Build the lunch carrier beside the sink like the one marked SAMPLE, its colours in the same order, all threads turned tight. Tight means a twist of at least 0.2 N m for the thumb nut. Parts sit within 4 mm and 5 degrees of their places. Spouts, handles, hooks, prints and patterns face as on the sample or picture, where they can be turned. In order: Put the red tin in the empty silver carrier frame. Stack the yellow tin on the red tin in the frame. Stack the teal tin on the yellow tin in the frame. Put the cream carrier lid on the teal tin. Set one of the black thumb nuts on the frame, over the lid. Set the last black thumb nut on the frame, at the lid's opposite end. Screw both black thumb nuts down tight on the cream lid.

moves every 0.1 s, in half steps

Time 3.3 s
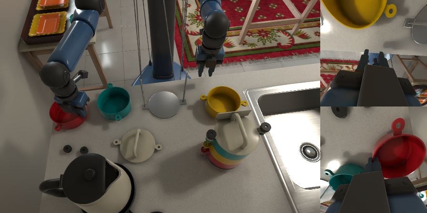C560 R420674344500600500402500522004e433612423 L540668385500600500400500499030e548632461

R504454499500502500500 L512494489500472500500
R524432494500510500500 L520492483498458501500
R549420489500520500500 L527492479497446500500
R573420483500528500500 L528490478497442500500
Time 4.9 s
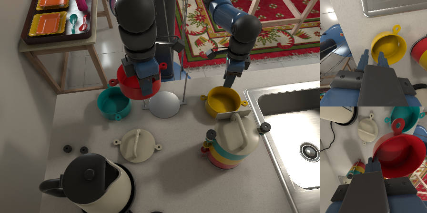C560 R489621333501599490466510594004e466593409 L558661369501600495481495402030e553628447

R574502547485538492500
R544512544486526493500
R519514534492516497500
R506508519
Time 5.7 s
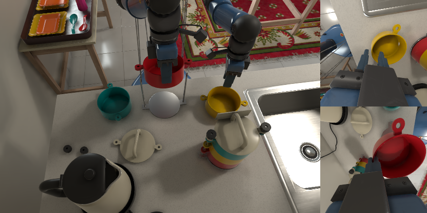C560 R500623342502598479489521597004e471603419 L558661369501600495481495402030e553628447

R500512503506500500500 L500514503501500502500
R498528504513500502500 L500530503504500502500
R497546503520500501500 L498544501506500500500
R500556503523500501500 L498552501506500500500
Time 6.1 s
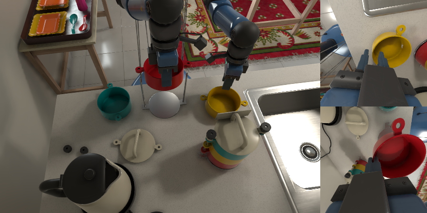C560 R500629343501599488489512599004e470602418 L558667369500600498481498402030e553628448

R500550503521500503500 L498546501506500500500
R500540503515500502500 L501532502
R500528500 L501516502
R498526501503500500500 L500504503
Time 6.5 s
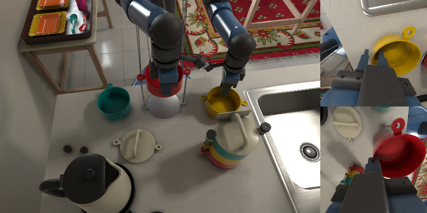C560 R500639343499600499489501599004e471599416 L558675369500600500481500402030e553628448

R498538504
R498554501
R500570500
R502578499
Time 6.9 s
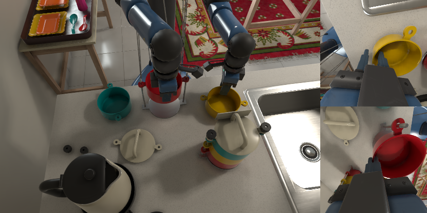C560 R500651343499600500489500599004e470601417 L558674369500600500481500402030e553628448

R500580500
R500578500
R500564500
R501548502
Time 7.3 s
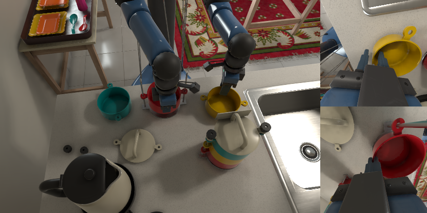C560 R500668343499600500489500599004e470601417 L558674369500600500481500402030e553628448

R501532502
R500520500
R500508500
hold
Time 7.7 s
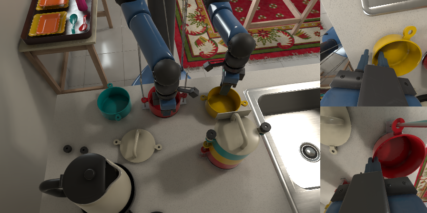C560 R500673343500600500489500599004e470600416 L558674369500600500481500402030e553628448

hold
R498502501500500500526 L500500500500500500470
hold
hold
hold
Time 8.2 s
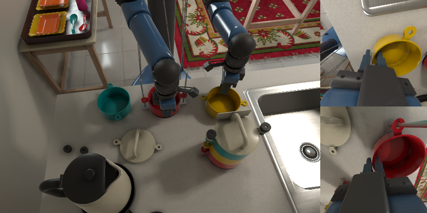C560 R500673343499600500489500599019e470600416 L558674369500600500481500402014e553628448

R500498500
hold
R500488500 L500488500
R500468500 L500466500
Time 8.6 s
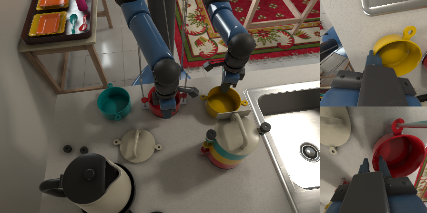C560 R500672343500600500489500599030e470600416 L558674369500600500481500402004e553628448

R489450496500508500500 L495452507497510500500
R467442489500522500500 L489450518497532500500
R437452480502536499500 L484462527497550500500
R414474475503552500500 L481482533497560500500
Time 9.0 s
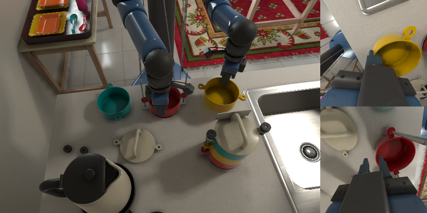C560 R493661341500600500504500600030e466602416 L556664373500600498460498408004e552629450

R399492479503560500500 L477496534497564500500
R394500495501562502500 L477502534496564498500
R394500513498564501500 L477500534496564498500
R395498529498564501500 L475498532496564498500
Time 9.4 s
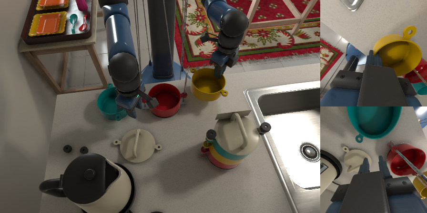C560 R470660339500600501550499587030e455606417 L551664380499600496421497438004e551631458

R396500539498562501500 L468494528496566498500
R397502540498562501500 L463490522493566498500
R403502538500560500500 L455486513493564498500
R411502535500554500500 L450484507493564498500
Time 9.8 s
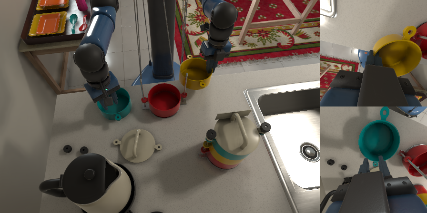C560 R447660347500600500584500554030e445615426 L543662385498600492401497484004e549633464

R429502528500544500500 L445478495492564499500
R451500520501530502500 L437472480492564499500
R472500511501518502500 L429472464492564497500
R490500504 L418476449496564493500
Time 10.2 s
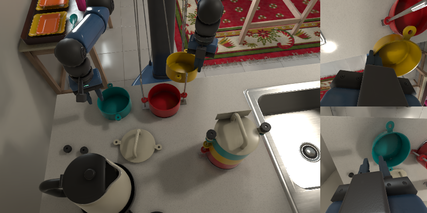C560 R435661352500600500595500531030e440618430 L529657381495599487406500533004e546632459

L412474442498564491500
L410470440498564491500
L420460440496564490500
L438446435494564490500
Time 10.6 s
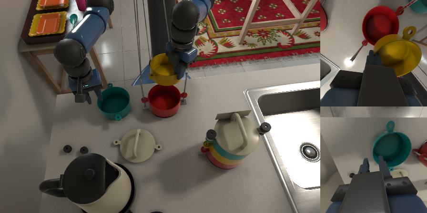C560 R435661352500600500595500531030e440618430 L510650367497599488433507574004e537624443

L453432432489562491500
L463418431485560489500
L474412435482552489500
L483412438484540488500
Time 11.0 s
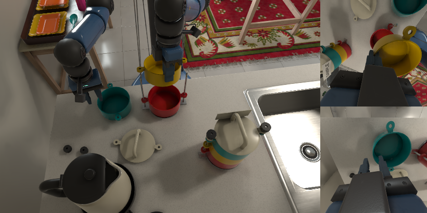C560 R435661352500600500595500531030e440618430 L501633352499598479473520594004e529614429

L491428447487526488500
L497450460492514491500
L500472476496506493500
hold
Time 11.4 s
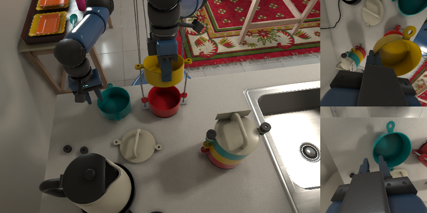C560 R435661352500600500595500531030e440618430 L500622343503596473488528595004e525607422

L500498500
hold
hold
R500516500 L500512503507500502500
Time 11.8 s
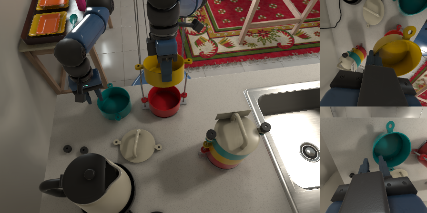C560 R435661352500600500595500531030e440618430 L500622343503596473488527595004e525606422

R500534500 L500526503515500502500
R498546501 L498542501522500504500
R500550500 L497554503528500505500
R500544500 L500554503528500505500
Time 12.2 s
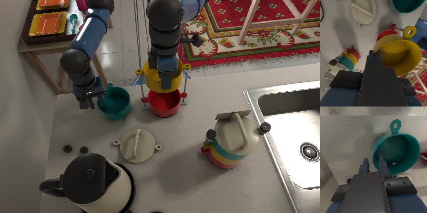C560 R435671352500600500595500531030e440619431 L500632343501600491488509599004e526604419

R500530500 L500544503524500503500
R501514502 L501534504514500501500
L503526503506500500500
L500530503
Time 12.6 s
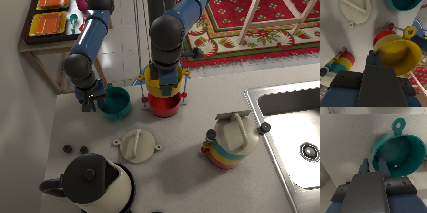C560 R435674352500600500595500531030e440619431 L500640343499600500488500599004e527601416

L498540501
R500500500 L500558500
L500570500
L500564500
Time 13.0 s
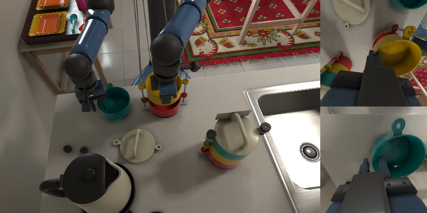C560 R435674352500600500595500531030e440619431 L500654343500600500488500599004e527603418

L500550500
L500534500
L500520500
hold
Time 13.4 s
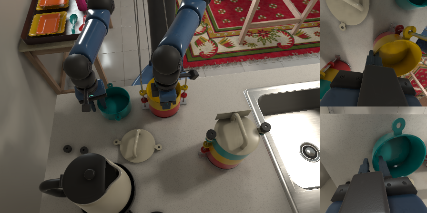C560 R435674352500600500595500531030e440619431 L500660343500600500488500599004e527604418

L500500503
hold
hold
R498498501500500500470 L500500500500500500536
hold
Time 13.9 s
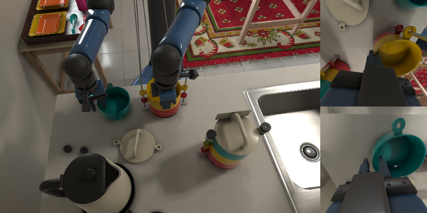C560 R435674352500600500595500531030e440619431 L500660343500600500488500599004e527604418

R500500500
hold
hold
hold
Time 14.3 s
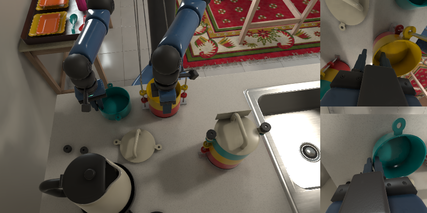C560 R435674352500600500595500531004e440619431 L500661343500600500488500599040e527604418

hold
hold
R501496502 L500496500
R501478502 L500476500
